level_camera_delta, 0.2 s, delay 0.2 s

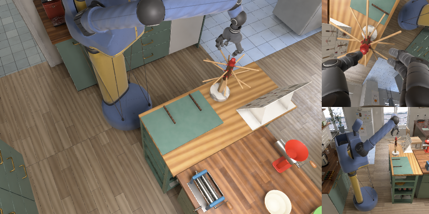R 429 1063 1024, 8 99 13, -77 -3 64, 70, tips 0 -47 175, 15 46 177, -15 46 177. Base. Camera 2419, 2 86 50, 100 -3 0

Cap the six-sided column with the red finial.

done
